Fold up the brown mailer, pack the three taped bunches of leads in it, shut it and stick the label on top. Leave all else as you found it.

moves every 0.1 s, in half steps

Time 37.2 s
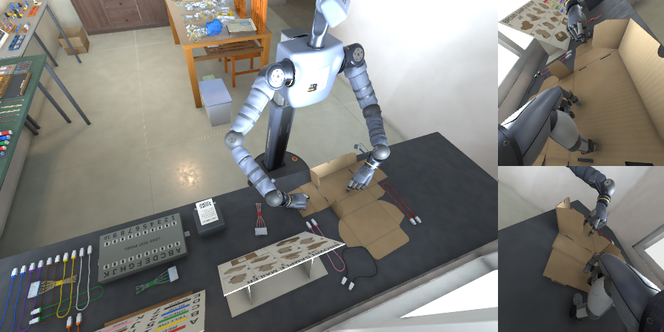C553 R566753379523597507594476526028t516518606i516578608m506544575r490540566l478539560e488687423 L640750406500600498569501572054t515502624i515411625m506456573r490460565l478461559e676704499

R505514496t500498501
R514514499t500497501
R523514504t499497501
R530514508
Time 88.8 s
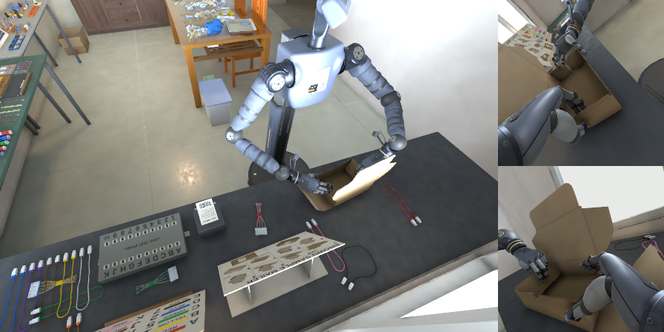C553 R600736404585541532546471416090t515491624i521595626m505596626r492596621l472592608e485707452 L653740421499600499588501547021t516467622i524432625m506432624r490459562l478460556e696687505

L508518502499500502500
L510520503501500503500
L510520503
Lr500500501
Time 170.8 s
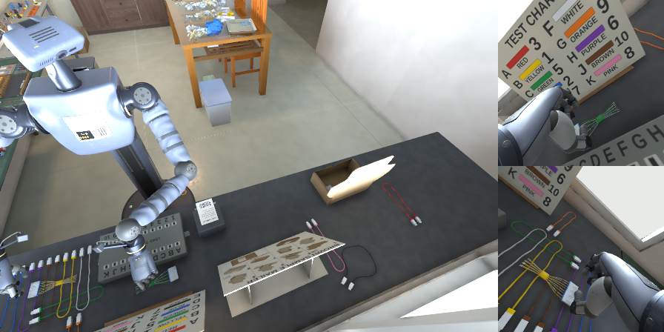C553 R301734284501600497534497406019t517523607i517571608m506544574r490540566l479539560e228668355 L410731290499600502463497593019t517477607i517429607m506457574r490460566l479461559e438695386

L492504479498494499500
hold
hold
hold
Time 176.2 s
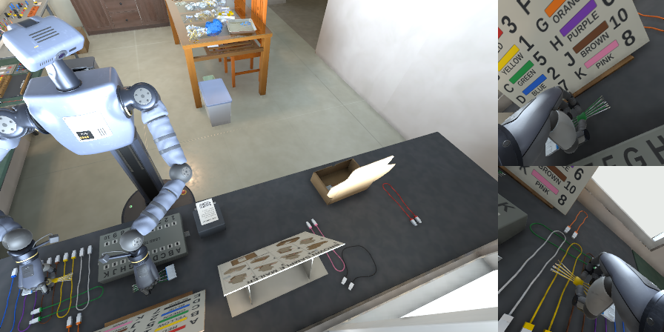C553 R316747288501600497531497405005t518533606i518559608m506546563r490542556l478541551e239683352 L409747288499600501461498592005t518468607i518441608m506455563r490457556l478458551e432698385

R500452500 L500448500
R500442500 L502434501
R501444505 L500436504
R501442510499496502500 L499438518501502498500
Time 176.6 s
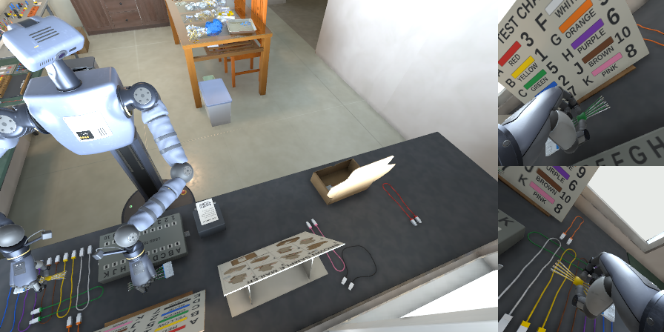C553 R316736288501600497531496405005t518533606i518559608m506546563r490542556l478541551e237679351 L409735289499600501461499592005t518468607i518441608m506455563r490457556l478458551e434696384

R504444521499490502500 L499440534501506498500
R506448541500480500500 L498446555500508500500
R510450559500472500500 L497456572502510501500e545502538
R509456568500468500500 L505466582502514501500
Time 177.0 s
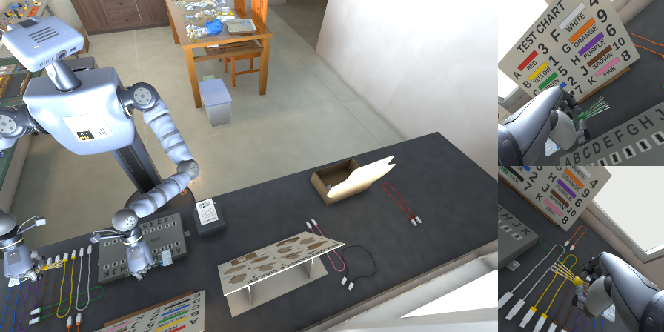C553 R317725296501600496543496410005t518533606i518559608m506546563r490542556l478541551e232672352 L409724299500600501466499594005t518468607i518441608m506455563r490457556l478458551e441695389

R511460569501466498500 L516474584500516500500
R512462570503466499500t498502498r500501500l500501500 L528482583500516500500
R510464566502468501500 L536488581500516500500
R505478542500480500500 L540492582500518500500
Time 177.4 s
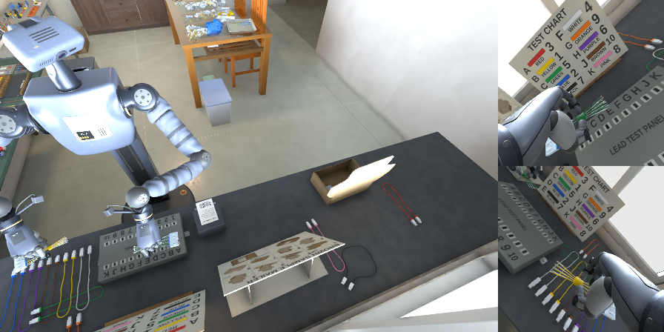C553 R319717310502600497564496423005t517533606i518559608m506546563r490543556l478542551e226664356 L414719317500600500477500597005t518468607i518441608m506455563r490457556l478458551e453696403

R503492515 L543494581499518502500
L543494581497518501500
L542492578498518499500
L542492578498518499500e555446597
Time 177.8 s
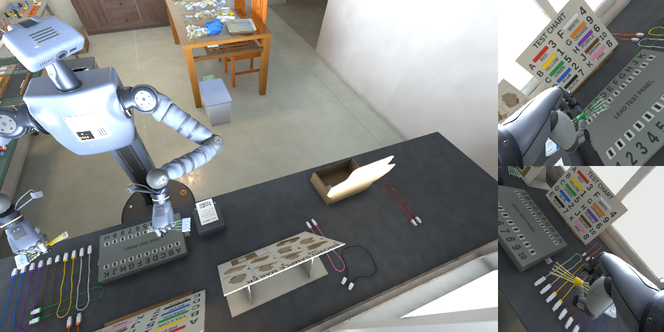C553 R320716312502600497566496425005t517533606i518559608m506546563r490543556l478542551e225662356 L423717334500600498490502600005t518468607i518441608m506455563r490457556l478458551e465690423

L542492578499518502500
L541492580499516502500
L540494574498516499500
L524496546500510500500
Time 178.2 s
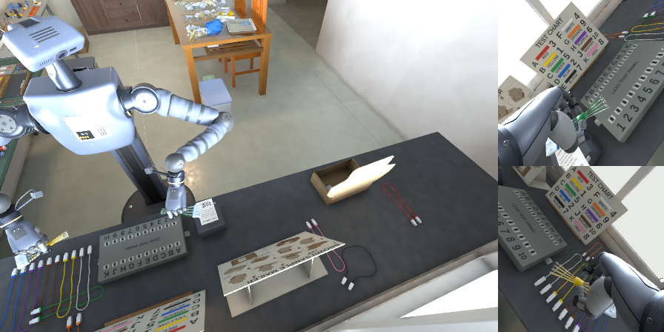C553 R320716312502600497566496425005t517533606i518559608m506546563r490543556l478542551e225662356 L432716350500600496503504600005t518468607i518441608m506455563r490457556l478458551e475674445

L509498517
hold
L501500498500500500500
L500500500
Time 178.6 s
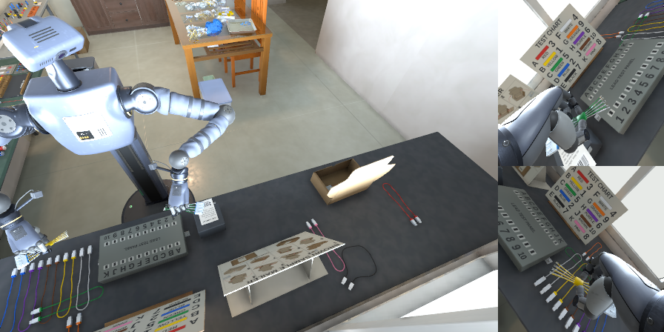C553 R320716312502600497566496425005t517533606i518559608m506546563r490543556l478542551e225662356 L433716352500600497504503600005t518468607i518441608m506455563r490457556l478458551e476671447

hold
hold
hold
R500500500 B500500502
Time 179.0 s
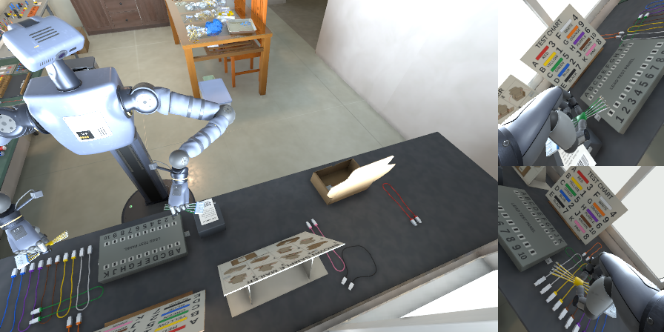C553 R320716312502600497566496425005t517533606i518559608m506546563r490543556l478542551e225662356 L433716352500600497504503600005t518468607i518441608m506455563r490457556l478458551e476671448

B500500506
B500500513
B500500520
B500500526
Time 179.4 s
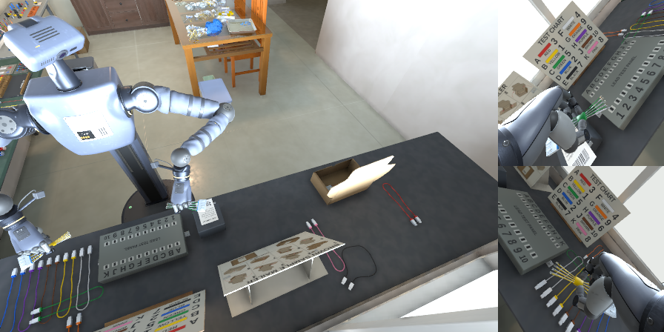C553 R324716312503600497568496427005t517533606i518559608m506546563r490543556l478542551e228662352 L435716355500600497501503600005t518468607i518441608m506455563r490457556l478458551e475671452

L502500501 B500500532
R502500501 B500500538
B500500545
B500500550
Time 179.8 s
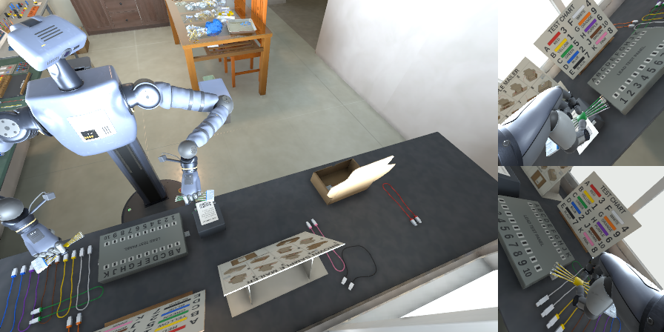C553 R337716311503600497576496435005t517533606i518559608m506546563r490543556l478542551e238662340 L443716366500600497490503599005t518468607i518441608m506455563r490457556l478458551e472670467

B500500556
B500500560
B500500565
R503500499 L501500503 B500500569
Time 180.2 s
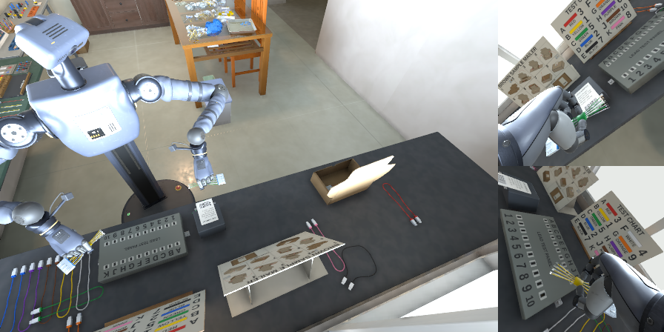C553 R359716312503600498586496449005t517533606i518559608m506546563r490543556l478542551e255662324 L454716385501600497473503596005t518468607i518441608m506455563r490457556l478458551e465670489

B500500574
B500500577
B500500579
B500500582
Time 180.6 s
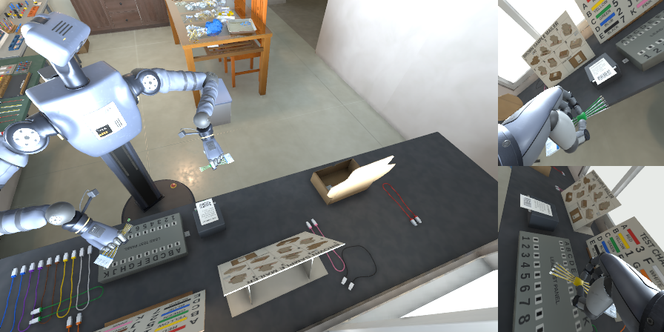C553 R386716319504600499595496470005t517533606i518559608m506546563r490543556l478542551e283663308 L462716412502600497452503588005t518468607i518441608m506455563r490457556l478458551e449670516

B500500584
R499498502500498500500 B500500586
B500500586
R500500500500500500500 B500500587
